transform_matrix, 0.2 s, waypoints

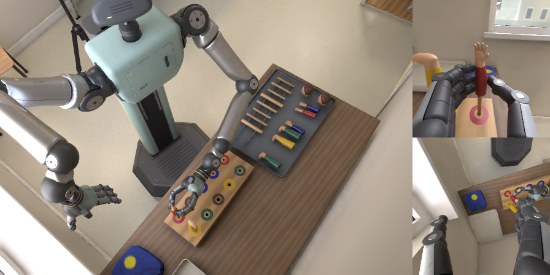R 431 -442 462, 0 0 -100, 0 100 0, 126, tips 0 -75 145, 23 74 147, 0 74 147, -23 74 147. L 502 -236 162, 22 -97 -6, -98 -22 -4, 19, tips 0 19 145, 23 -19 146, 0 -18 147, -23 -16 147. Base. Camera 882 -292 1454, -37 24 -90, 64 76 -6
right matrix: -1.000 0.001 -0.002 0.431 0.001 1.000 0.001 -0.442 0.002 0.001 -1.000 0.462; gripper: 0.126; thumb: 0.000 -0.075 0.145; index: 0.023 0.074 0.147; middle: 0.000 0.074 0.147; ring: -0.023 0.074 0.147
left matrix: -0.021 -0.975 0.220 0.502 -0.068 -0.219 -0.973 -0.236 0.998 -0.035 -0.061 0.162; gripper: 0.019; thumb: 0.000 0.019 0.145; index: 0.023 -0.019 0.146; middle: 0.000 -0.018 0.147; ring: -0.023 -0.016 0.147
base: 0.000 0.000 0.000

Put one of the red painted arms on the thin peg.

right matrix: -1.000 0.001 -0.001 0.431 0.001 1.000 0.000 -0.442 0.001 0.000 -1.000 0.462
left matrix: -0.021 -0.975 0.220 0.503 -0.067 -0.219 -0.973 -0.236 0.998 -0.035 -0.061 0.155; gripper: 0.005; thumb: 0.000 0.004 0.139; index: 0.023 -0.012 0.144; middle: 0.000 -0.008 0.144; ring: -0.023 -0.009 0.144
